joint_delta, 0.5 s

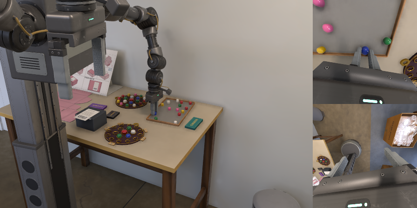R joints -13 137 16 107 -71 43 127, 413 -479 591, 0 0 -100, 0 -100 0, 110. L joints 47 74 -116 99 -23 -19 -91, 227 530 24, 0 0 -100, -27 -96 0, 21. Torso joints 913. Base. Camera 687 -928 779, -27 87 -42, 96 30 0

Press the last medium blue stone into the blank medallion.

R499503500496499503497500 L533523472644473390551479 T498 B500500500
